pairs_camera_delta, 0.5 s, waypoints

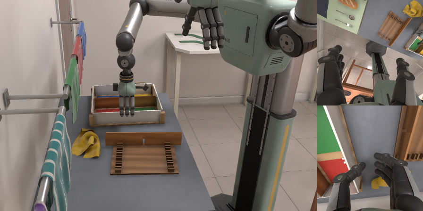R -141 26 1506, -2 91 41, 10 41 -91, 20, tips 0 -20 144, 23 18 146, 0 18 146, -23 18 146. L 117 -200 979, -2 90 44, -45 -40 80, 126, tips 0 76 145, 23 -74 147, 0 -74 147, -23 -74 147. Base. Camera 800, 3 -90 -44

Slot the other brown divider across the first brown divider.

R: position x=+36 y=+59 z=-103 rotation rx=+1.7 ry=+1.9 rz=+0.9 grip=+1 thumb thumb_x=+0 thumb_y=+0 thumb_z=+0 index index_x=+0 index_y=+0 index_z=+0 middle middle_x=+0 middle_y=+0 middle_z=+0 ring ring_x=+0 ring_y=+0 ring_z=+0 | L: position x=+1 y=+1 z=-1 rotation rx=+0.0 ry=+0.0 rz=+0.1 | base forward=+0 left=+0 turn_left=+0.0
